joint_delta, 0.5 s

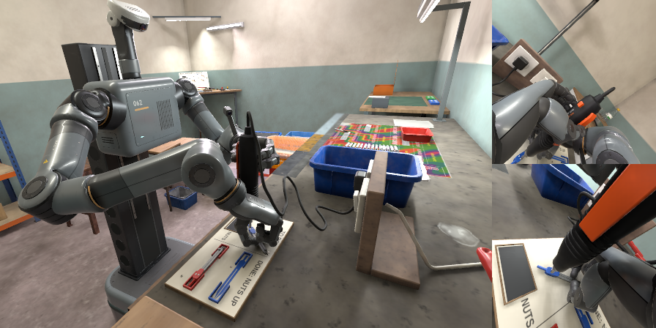R joints 32 51 -22 98 62 -70 -2, 643 -265 11, -1 -1 -100, 84 54 -2, 0, tips 17 34 108, 24 53 109, 6 45 63, -13 39 58. L joints 39 7 -48 90 -14 -24 136, 601 -225 189, 14 -99 0, -99 -14 -1, 37, tips 17 -20 124, 26 -75 125, 6 -74 124, -13 -37 60. Torso joints 501. Base. Camera 816 -664 370, -42 83 -37, 90 43 -5

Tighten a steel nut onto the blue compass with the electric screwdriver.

R499500500500499501500501t501508497i499492495m500500500r500501500 L500500500501500500500485t506464488i498518496m500517494r500500500
